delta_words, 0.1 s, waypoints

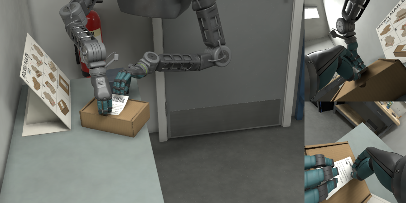R -230 986 1638, -5 98 21, 24 21 -95, 12, tips 15 33 124, 21 61 125, 4 60 125, -13 61 122. L -185 965 1717, -39 62 -68, 32 79 53, 30, tips 14 -24 125, 21 -69 125, 4 -70 126, -12 -71 121. Base. Camera 1897, -3 51 86, 100 5 0

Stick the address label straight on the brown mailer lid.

R left 4 down 16 away 9 tipaway 1 cw 1 tipleft 1 open 6t500500501i501509502m500501501r500501500 L right 4 down 1 away 9 tipaway 0 open 1t500500500i500500500m500500500r500500500 B500500499
